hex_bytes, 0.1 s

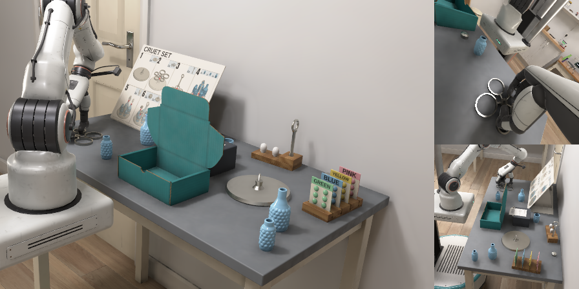R -421 580 1565, 1 100 0, -28 0 -96, 19, tips 24 38 155, 24 95 156, 9 62 105, -14 57 94, -30 56 85. Base. Camera 1388, 3 35 94, 100 -8 0

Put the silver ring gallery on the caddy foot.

7FD80A83D800800800DCA800800800800800800800800800800800800800800800800800800
